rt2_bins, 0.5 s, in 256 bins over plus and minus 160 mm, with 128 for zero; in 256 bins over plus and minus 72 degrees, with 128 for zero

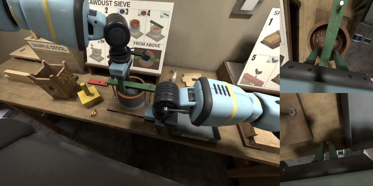R 402 0 795, 0 0 -100, 6 -100 0, 15. L 497 171 916, 0 0 -100, -100 -6 0, 50. Base. Camera 205 21 1251, 60 17 -78, 28 -96 0

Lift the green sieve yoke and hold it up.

0 128 128 130 128 128 128 158 128 128 130 128 128 128 255 128 128 128
